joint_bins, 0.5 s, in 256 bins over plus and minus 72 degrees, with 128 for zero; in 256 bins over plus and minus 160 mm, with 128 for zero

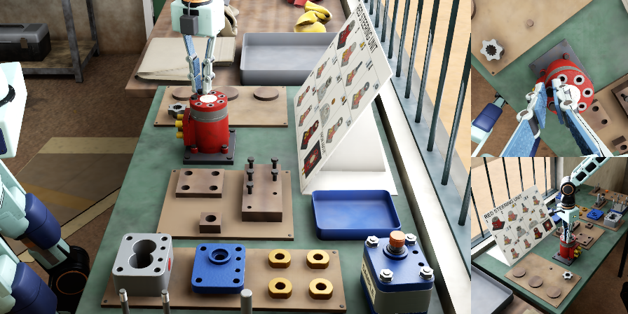R joints -4 27 8 110 -5 43 -40, 477 84 969, 0 0 -100, 82 -58 0, 12. Torso joints 400. Base. Camera 314 -1095 1527, 16 83 -53, 98 -21 -2

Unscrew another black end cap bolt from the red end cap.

145 129 149 130 113 128 49 14 128 128 128 128
